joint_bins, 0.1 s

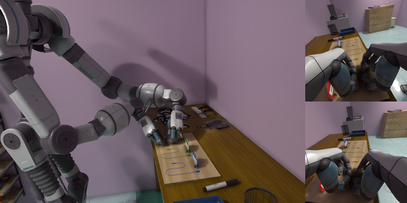R joints 26 2 -56 86 -32 -105 150, 580 56 10, 59 4 -80, 1 -100 -4, 1, tips 22 42 133, 27 72 136, 9 56 80. L joints 39 21 -37 72 75 -79 -47, 608 60 7, -35 -9 -93, -27 96 1, 0, tips 21 -49 132, 28 -65 136, 9 -56 79. Torso joints 564. Base. Camera 622 -949 535, -8 96 -28, 99 6 -8

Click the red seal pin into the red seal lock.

128 128 128 129 128 128 128 16 129 129 127 128 128 128 128 128 129 128 128 128 128 128 128 128 0 128 128 128 128 128 128 128 128 128 128 128 128 128
